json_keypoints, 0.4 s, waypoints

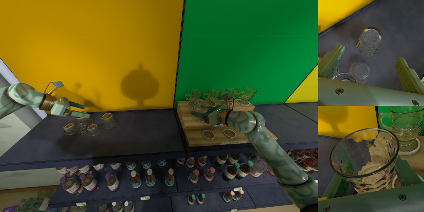R 516 -238 149, 80 48 -36, 52 -85 1, 67. L 538 347 155, 41 -58 -71, -79 -61 5, 88. Base. Camera 99 -6 499, 80 -5 -60, -6 -100 0
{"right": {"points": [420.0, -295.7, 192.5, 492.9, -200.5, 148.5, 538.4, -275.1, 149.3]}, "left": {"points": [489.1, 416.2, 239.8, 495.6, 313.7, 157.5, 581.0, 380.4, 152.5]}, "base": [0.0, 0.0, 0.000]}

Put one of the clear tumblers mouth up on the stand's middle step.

{"right": {"points": [433.2, -326.9, 166.0, 527.3, -253.3, 125.8, 552.7, -326.4, 125.7]}, "left": {"points": [505.8, 481.6, 207.5, 530.1, 388.1, 118.0, 600.7, 470.3, 116.9]}, "base": [-0.1, 0.2, 0.000]}
